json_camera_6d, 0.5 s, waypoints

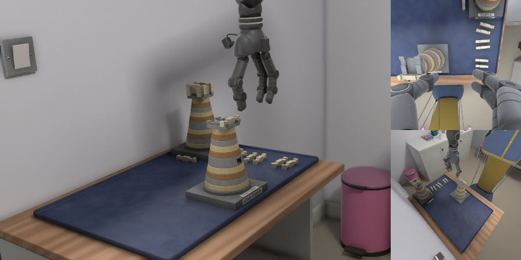R 148 -81 1309, 7 96 26, 67 -24 70, 73, tips 0 -49 177, 15 47 178, -15 47 178. Base. Camera 515, -7 -96 -27
{"arm": {"position": [0.148, -0.081, 1.309], "rotation": [-0.736, -0.132, 0.664, 0.673, -0.239, 0.700], "gripper": 0.073, "thumb": [0.000, -0.049, 0.177], "index": [0.015, 0.047, 0.178], "middle": [-0.015, 0.047, 0.178]}, "base": [0.000, 0.000, 0.000]}

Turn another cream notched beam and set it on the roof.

{"arm": {"position": [0.228, 0.032, 1.452], "rotation": [-0.840, -0.087, 0.535, 0.537, -0.268, 0.800], "gripper": 0.074, "thumb": [0.000, -0.049, 0.177], "index": [0.015, 0.047, 0.178], "middle": [-0.015, 0.047, 0.178]}, "base": [0.000, 0.000, 0.000]}
